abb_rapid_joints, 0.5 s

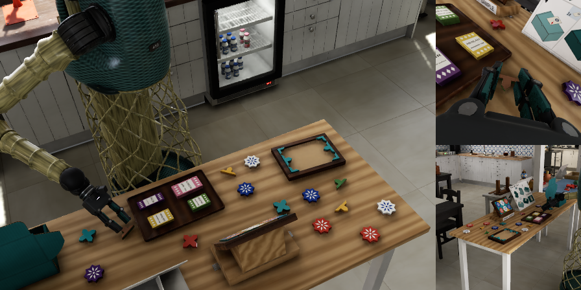R joints 132 137 24 126 -134 -28 1, 475 -508 824, 81 13 -57, 16 -99 -1, 35. Torso joints 764. Base. Camera 1427 -950 2134, -50 51 -70, 75 66 -6
MoveAbsJ [131.7,136.7,23.7,125.6,-134.1,-27.6,0.9], vmax, fine, tool0;
g_MoveTo 35.0;
Set_torso [764.0];
Set_base [0.0,0.0,0.0];

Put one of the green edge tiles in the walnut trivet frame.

MoveAbsJ [133.0,136.5,22.2,124.2,-134.5,-27.0,0.7], vmax, fine, tool0;
